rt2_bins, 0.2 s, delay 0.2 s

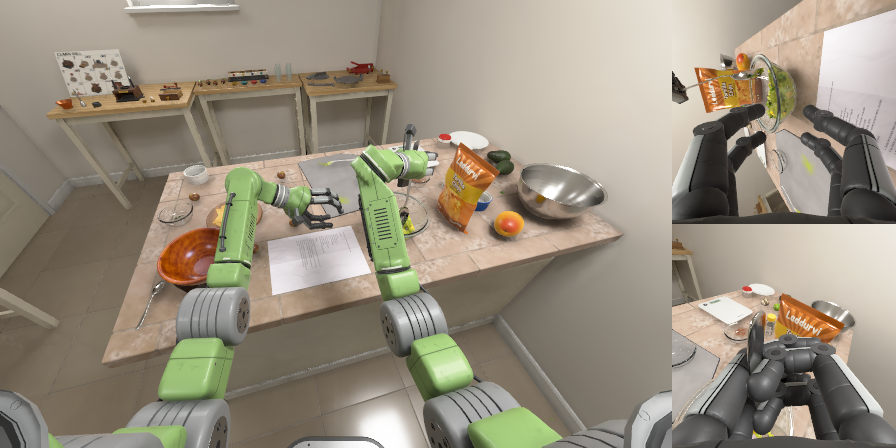R 723 -250 282, 64 -69 -32, -65 -72 25, 0, tips 21 26 116, 18 -12 77, -18 -15 81, -18 19 115. L 659 11 149, 18 -83 -53, -11 52 -85, 42, tips 19 29 147, 18 -29 147, -18 -29 147, -18 29 147. Base. Head 0 45. Camera 117 0 647, 71 0 -71, 0 -100 0

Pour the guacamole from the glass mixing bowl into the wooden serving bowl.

0 130 129 107 127 123 128 255 128 128 128 128 128 128 128 128 128 128 128 128 128 128 128 128 128 128 171 128 128 128 128 128 128 128 128 128 128 128 128 128 128 128 128 128
